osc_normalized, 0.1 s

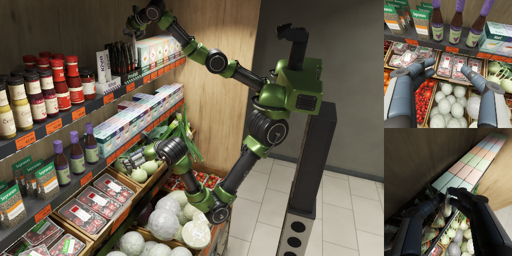R 791 -23 1229, 50 -66 -56, -75 -65 9, 3, tips 0 -14 145, 12 7 146, -12 6 146. L 549 440 851, 86 12 -50, 13 -99 0, 49, tips 0 34 146, 12 -33 147, -12 -33 147. Camera -5 1294 1468, 31 -85 -43, -93 -36 5

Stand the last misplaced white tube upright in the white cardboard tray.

[0.002, 0.001, 0.000, 0.000, 0.000, 0.000, 1.00, 0.000, 0.000, 0.000, 0.000, 0.000, 0.000, 0.000, 0.000, 0.000, 0.000, 0.000, 0.000, 0.000, 0.000, 0.000, 0.21, 0.000, 0.000, 0.000, 0.000, 0.000, 0.000, 0.000, 0.000, 0.000]
